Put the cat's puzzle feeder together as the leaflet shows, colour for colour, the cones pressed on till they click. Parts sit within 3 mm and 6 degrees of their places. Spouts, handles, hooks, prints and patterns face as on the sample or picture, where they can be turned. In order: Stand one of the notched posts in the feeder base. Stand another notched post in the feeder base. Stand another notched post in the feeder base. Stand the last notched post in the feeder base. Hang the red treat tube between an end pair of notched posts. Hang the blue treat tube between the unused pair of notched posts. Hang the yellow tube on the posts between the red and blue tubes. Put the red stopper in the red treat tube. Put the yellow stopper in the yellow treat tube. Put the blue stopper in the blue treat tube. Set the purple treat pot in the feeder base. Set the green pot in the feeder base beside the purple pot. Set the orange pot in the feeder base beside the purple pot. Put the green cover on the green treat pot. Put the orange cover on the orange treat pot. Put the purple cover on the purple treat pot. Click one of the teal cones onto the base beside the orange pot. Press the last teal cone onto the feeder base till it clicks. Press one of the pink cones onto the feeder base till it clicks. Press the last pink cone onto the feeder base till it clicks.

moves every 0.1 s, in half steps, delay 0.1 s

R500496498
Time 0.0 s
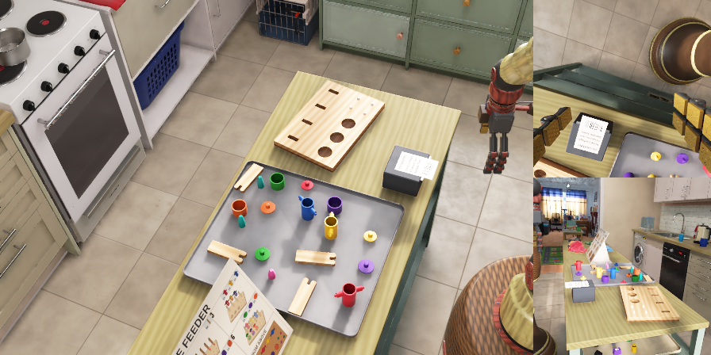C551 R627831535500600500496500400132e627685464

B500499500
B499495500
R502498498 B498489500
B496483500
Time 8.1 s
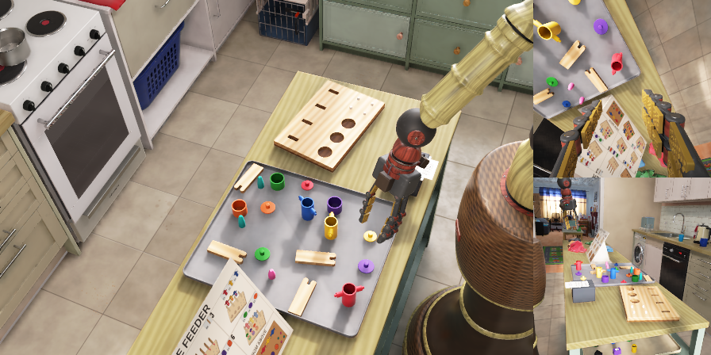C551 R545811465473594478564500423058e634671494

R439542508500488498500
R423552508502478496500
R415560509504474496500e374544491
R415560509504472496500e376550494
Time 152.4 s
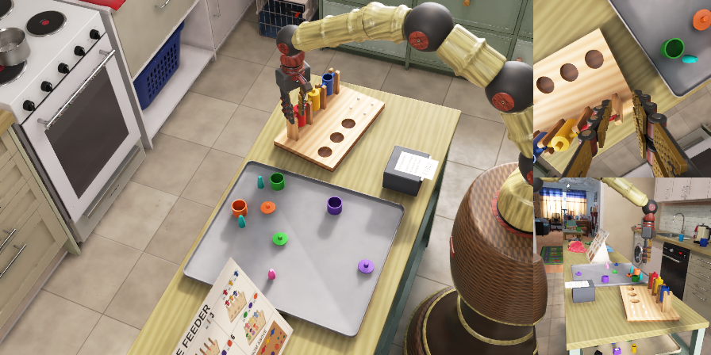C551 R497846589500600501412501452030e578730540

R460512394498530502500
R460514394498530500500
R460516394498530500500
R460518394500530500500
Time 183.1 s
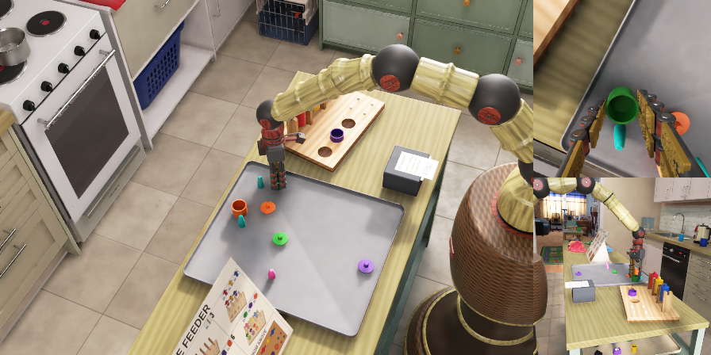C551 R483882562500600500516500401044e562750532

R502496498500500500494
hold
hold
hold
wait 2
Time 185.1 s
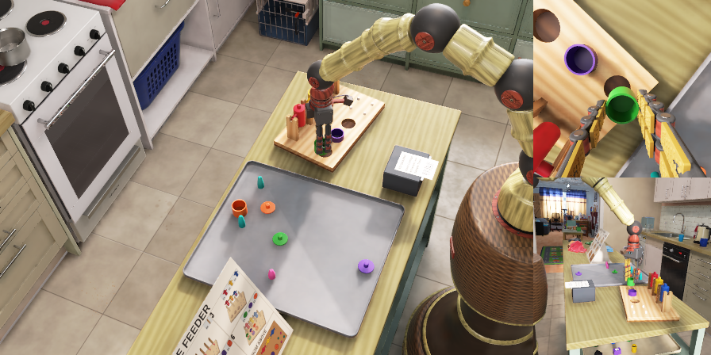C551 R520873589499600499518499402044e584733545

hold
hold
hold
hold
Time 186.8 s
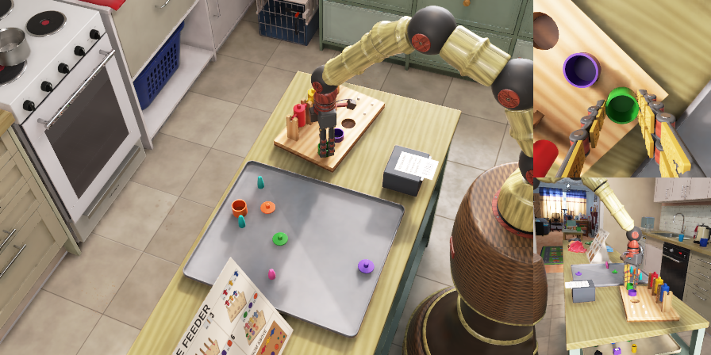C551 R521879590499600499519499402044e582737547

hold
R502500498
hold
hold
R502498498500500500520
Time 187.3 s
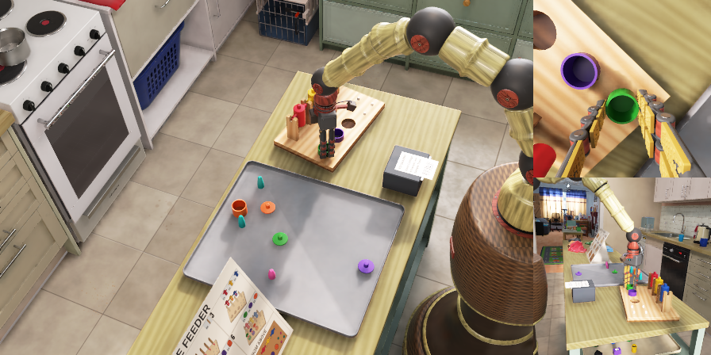C551 R521881590499600499519499402044e582737548

hold
hold
hold
hold
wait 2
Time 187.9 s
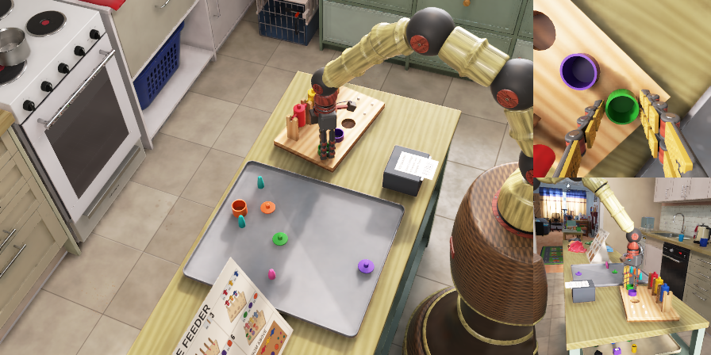C551 R521881590499600499519499402059e582737548

hold
hold
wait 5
R500484496500502500500
R500462496500504500500
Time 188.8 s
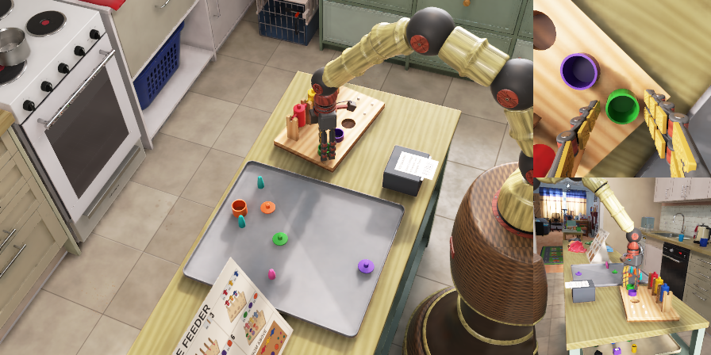C551 R521880590499600499519499402064e582737547

R487440489500512500500
R469432473500524500500
R444442454500534500500
R427460442500538500500
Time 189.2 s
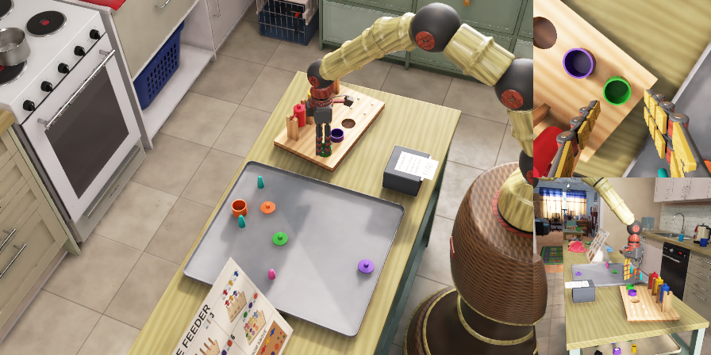C551 R515869585499600499504499400064e583731542

R418478437500540500500
R416488437500540500500
R418490435500540500500
R418492435500540500500
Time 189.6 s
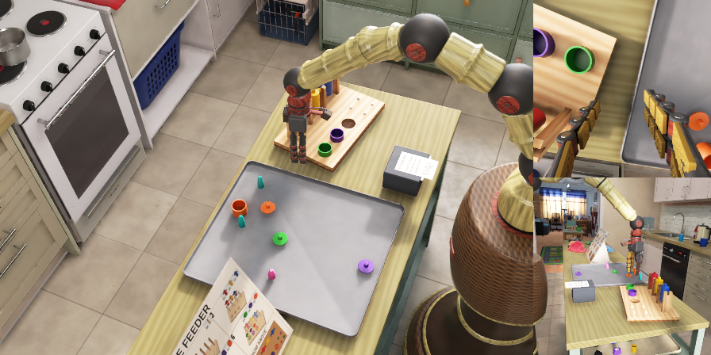C551 R498866573500600500476500403064e574734535

R418494433500540500500
R418498435500538502500
R418500435500538502500
R420500436498540502500
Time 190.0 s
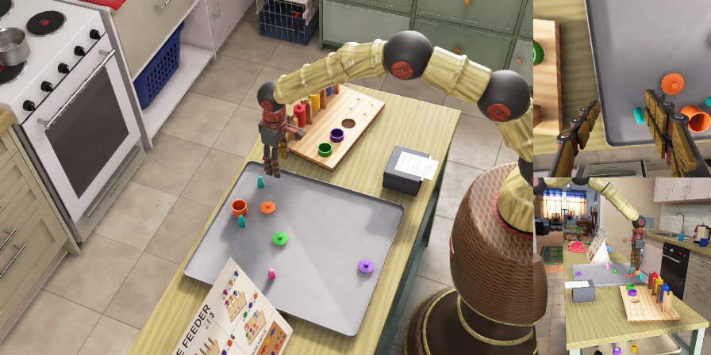C551 R481866560500600501450501413064e565741529

R418502435498540502500
R418504435500538502500
R420506438500538500500
R424508440500536500500
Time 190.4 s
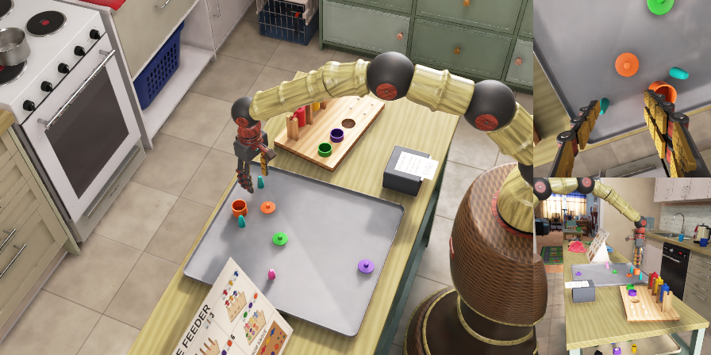C551 R464867547501600500428501431064e555752523

R437512449500532502500
R457516464500524502500
R478510480500514502500
hold
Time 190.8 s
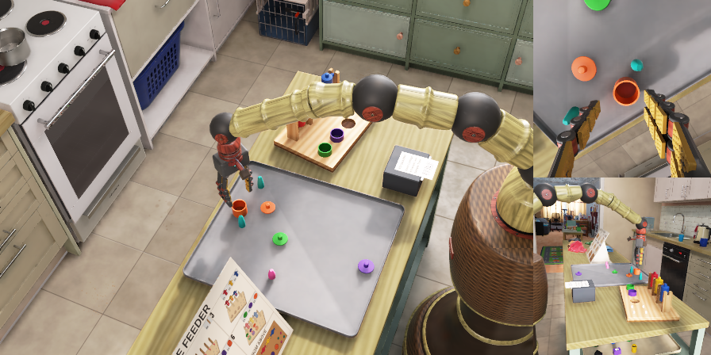C551 R454871538501600500417501445064e549761519

R500496498
hold
hold
hold
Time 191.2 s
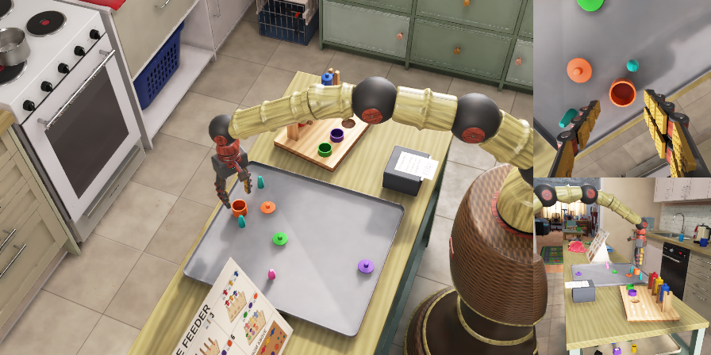C551 R453871538500600500417500445064e549761519

R505512494
R509528491
R509542491
R505542494
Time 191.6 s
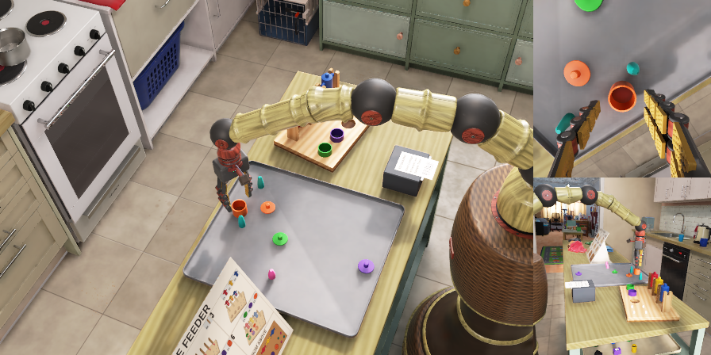C551 R454876537500600500417501445064e548763518

R502534498
R504522500
R504510500500502502500
hold
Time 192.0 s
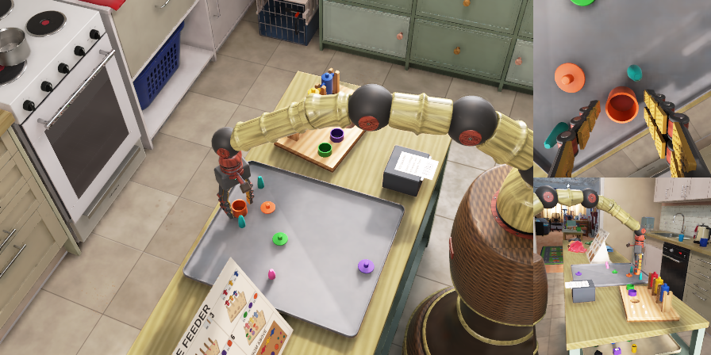C551 R454882537500600500416500445064e548767519

hold
hold
R502496500500500500476
hold
hold
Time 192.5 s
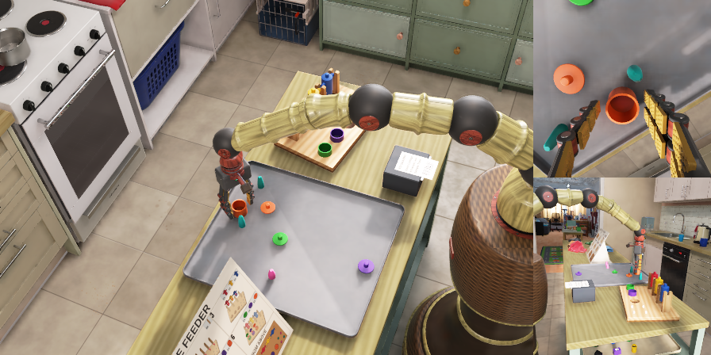C551 R454882537500600500416500446064e548767519

hold
hold
hold
hold
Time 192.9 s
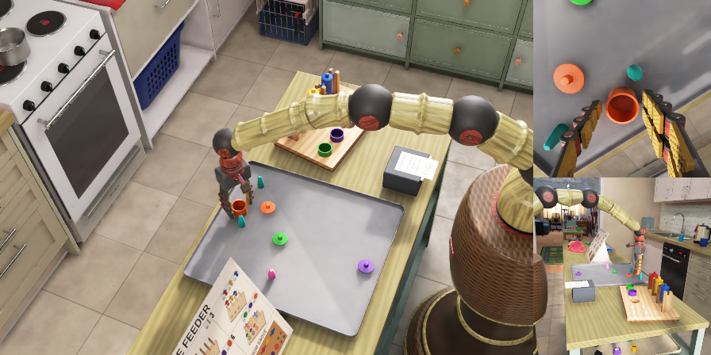C551 R454882537500600500416500446051e548767519

hold
hold
hold
R504496498500500500494
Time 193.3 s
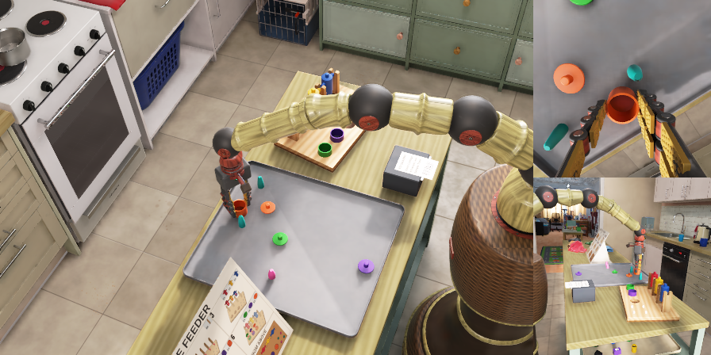C551 R454882537500600500416500446044e548767519

hold
hold
hold
R502496500
hold
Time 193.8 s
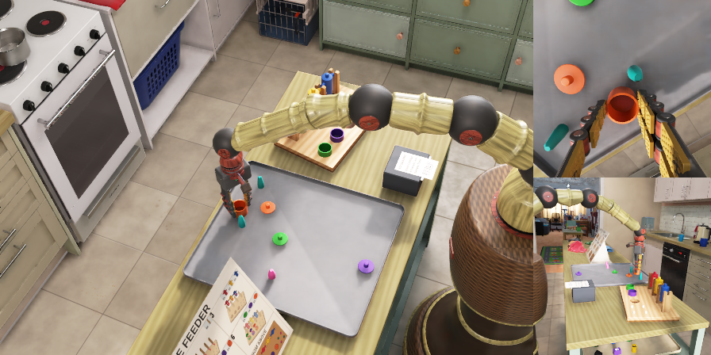C551 R454882537500600500416500446043e548767519

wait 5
R504496500
hold
hold
hold
R506474503
R511450507500502500500
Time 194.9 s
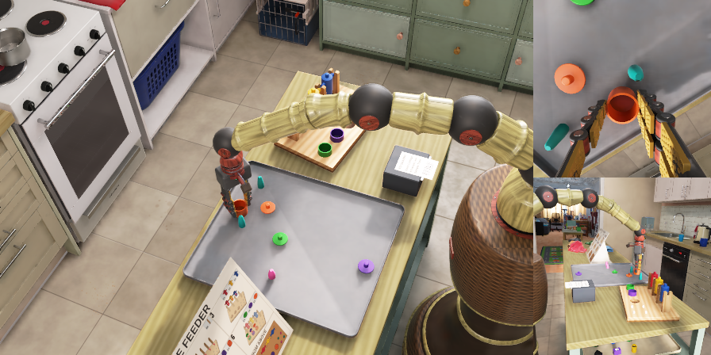C551 R455881537500600500416500446043e548766519

R528426525500506500500
R548422541500512500500
R564430559500516500500
R574442568500516500500
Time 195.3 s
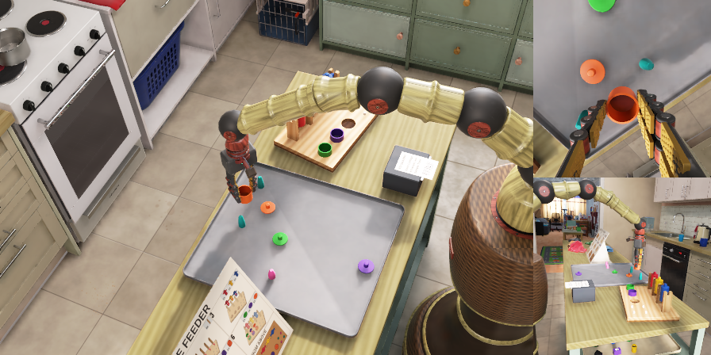C551 R462867545499600500412499452043e555751522

R579458572498516498500
R579466572498516498500
R581474574500516498500
R583480575502516498500
